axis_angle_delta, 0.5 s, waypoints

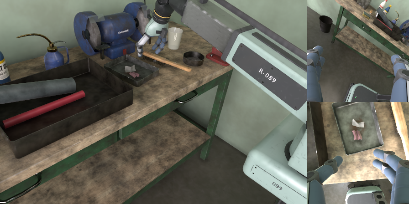R 12 -814 152, -2 -35 -94, -100 6 0, 59, tips 0 -39 145, 12 38 146, -12 37 147. L 614 7 242, 8 -87 -48, -85 -31 42, 126, tips 0 75 145, 12 -74 147, -12 -74 147. Camera 641 -160 581, -58 -56 -59, -73 68 7

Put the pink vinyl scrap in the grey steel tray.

right position: 0.1 0.6 0.5; rotation: 0.92 -0.39 0.07 0.2; gripper: 6.0; thumb: 0.0 0.0 0.0; middle: 0.0 0.0 0.0
left position: 0.0 0.0 0.0
